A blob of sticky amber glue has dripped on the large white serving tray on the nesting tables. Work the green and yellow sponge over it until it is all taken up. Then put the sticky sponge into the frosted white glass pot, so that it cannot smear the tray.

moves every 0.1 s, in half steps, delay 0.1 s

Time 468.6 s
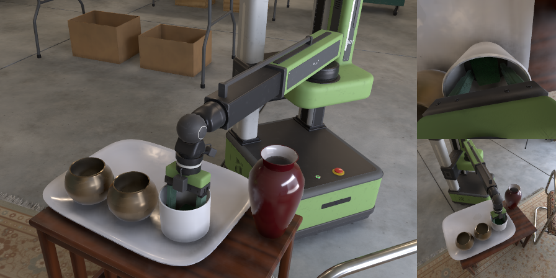C531 R488697470493599488586500449075e508631498

R500432500e502444505
R500430500e503444503
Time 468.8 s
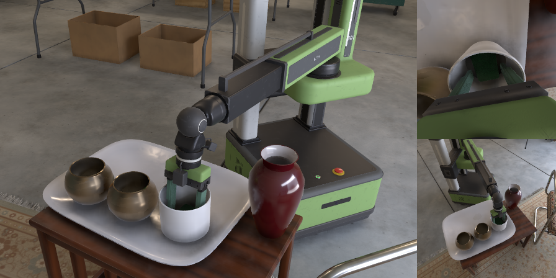C531 R488692470493599488586500449075e508627498

R500430500e501444503
R500432500e500444500
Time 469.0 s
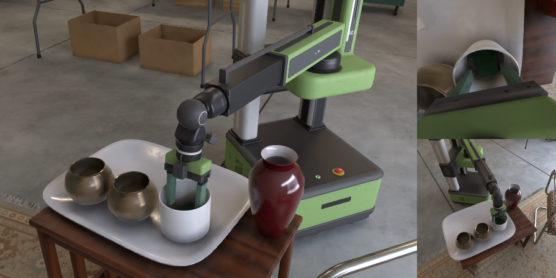C531 R488687470492599487586500449075e508622498

R500430500e500444500
R500432500e500444500
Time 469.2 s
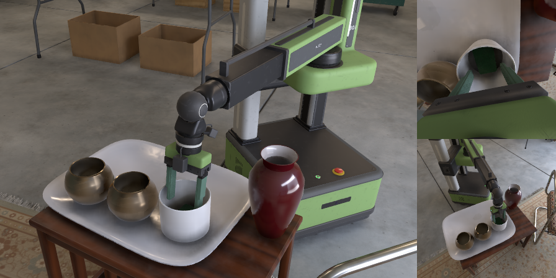C531 R488682470492599487586500449075e508617499

R500434500e498444499
R500440500e497444497
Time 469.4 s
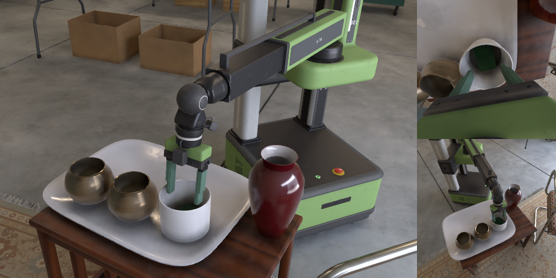C531 R488677470492599487586500449075e508612499

R500454500e496454494
hold
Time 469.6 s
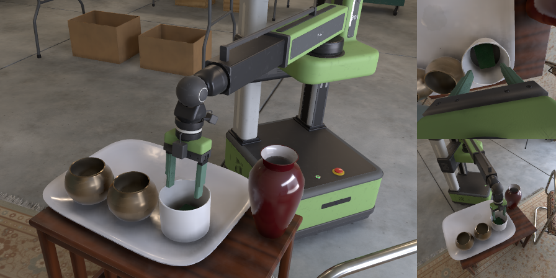C531 R488672470493599488586500449075e508607498

hold
hold
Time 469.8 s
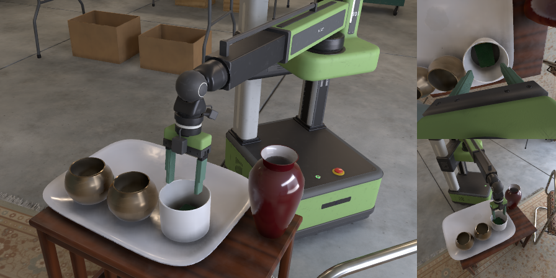C531 R488670470493599488586500449075e508603498

R500500500500500500535
R503496503494500504500
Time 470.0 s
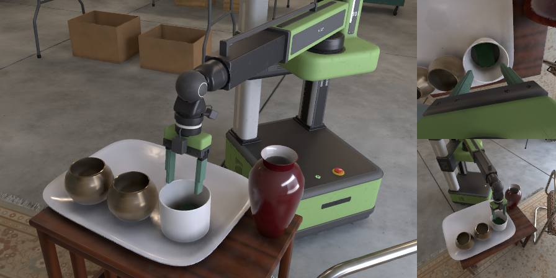C531 R488670470493599488586500449075e508603498

R507492509486500507500
R514486519477500514500
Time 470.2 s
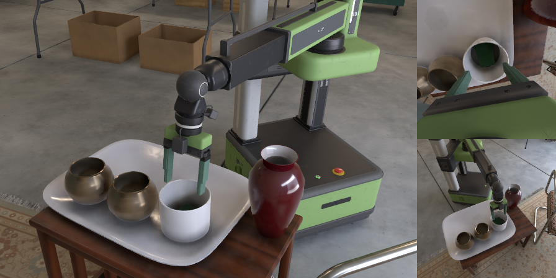C531 R488670470492599486586500449096e508603499

R520480528471500518500
R531478539471500518500
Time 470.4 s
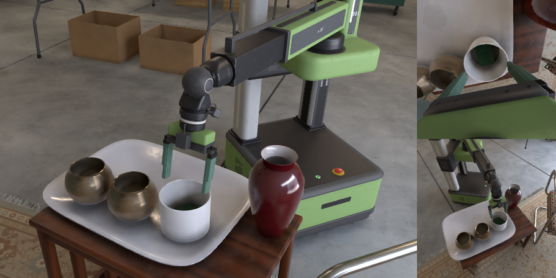C531 R489668472488597479586500449110e511603504

R538476549474500515500
R538484549483500510500
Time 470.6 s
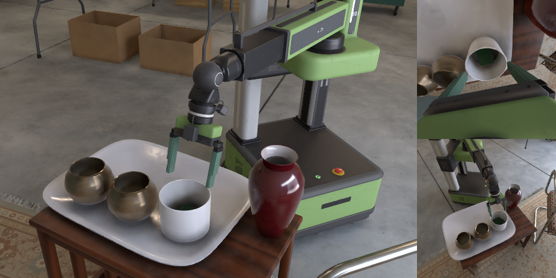C531 R492666475483594471586500449110e517603513

R532490542
R521496527497500503500
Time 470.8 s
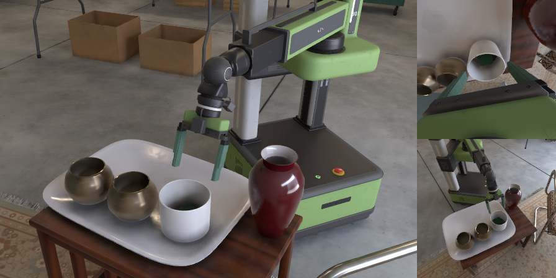C531 R495665480480592466586500449110e523603521

hold
R503500503
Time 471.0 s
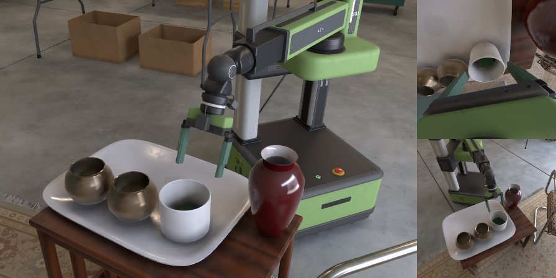C531 R497664482479591465586500449110e526603525

hold
hold
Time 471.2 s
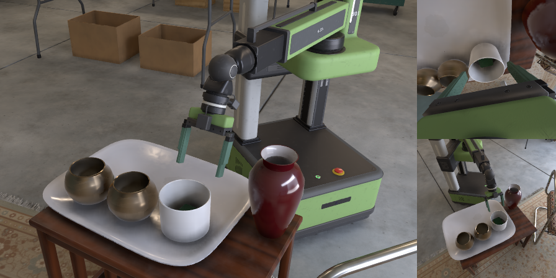C531 R497664482479591465586500449110e526603525

hold
hold
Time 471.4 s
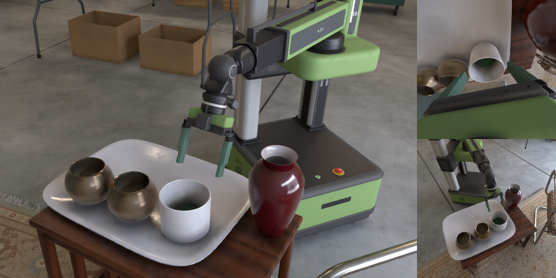C531 R497665482479591465586500449110e526603525

hold
hold
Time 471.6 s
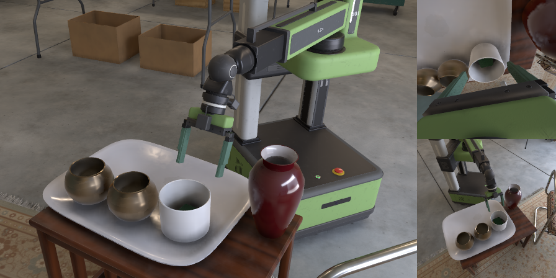C531 R497665482479591465586500449110e526603525

hold
hold
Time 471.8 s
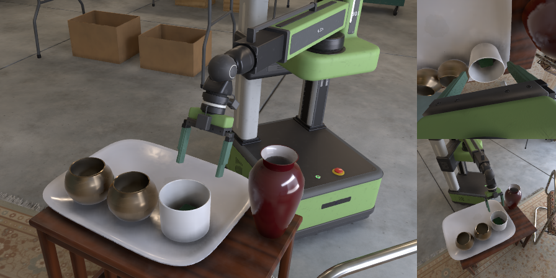C531 R497665482479591465586500449110e526603525

hold
hold
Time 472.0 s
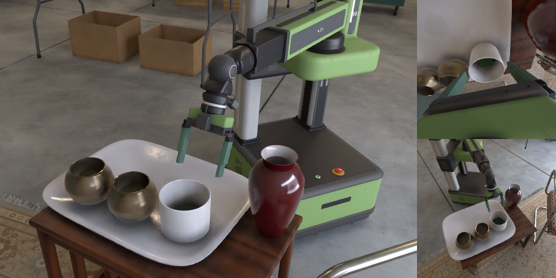C531 R497665482479591465586500449110e526603525

hold
hold
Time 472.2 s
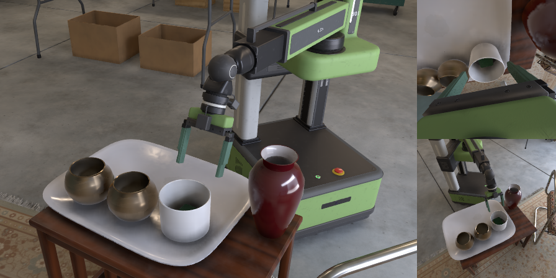C531 R497665482479591465586500449110e526603525

hold
hold
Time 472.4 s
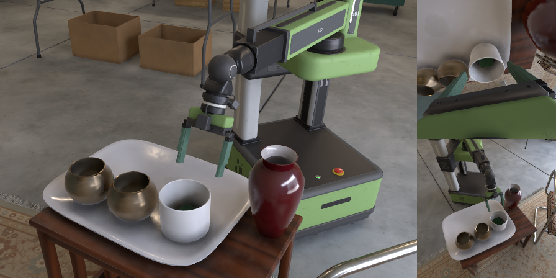C531 R497665482479591465586500449110e526603525

done
